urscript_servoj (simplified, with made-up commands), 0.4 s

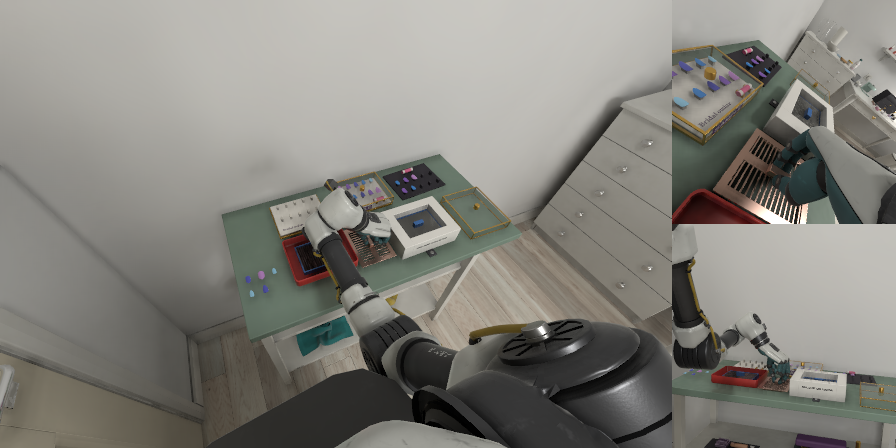R joints 21 2 75 -35 -95 91, 470 -356 24, 3 0 -100, -8 -100 0, 5, tips 15 35 124, 24 55 125, 6 55 125, -10 40 62, -21 39 56. Torso joints 393. Base. Camera 67 -38 691, 57 -30 -77, -45 -89 0
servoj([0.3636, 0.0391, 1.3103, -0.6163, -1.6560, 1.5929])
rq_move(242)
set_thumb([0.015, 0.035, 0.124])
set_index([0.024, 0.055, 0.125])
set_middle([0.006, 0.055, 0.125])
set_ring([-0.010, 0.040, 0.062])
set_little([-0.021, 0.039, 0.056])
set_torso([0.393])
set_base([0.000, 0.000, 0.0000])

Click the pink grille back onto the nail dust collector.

servoj([0.3733, 0.0408, 1.3654, -0.6171, -1.7087, 1.5543])
rq_move(255)
set_thumb([0.025, 0.089, 0.081])
set_index([0.016, 0.024, 0.107])
set_middle([0.004, 0.028, 0.105])
set_ring([-0.010, 0.040, 0.058])
set_little([-0.021, 0.040, 0.053])
set_base([0.000, 0.000, -0.0001])
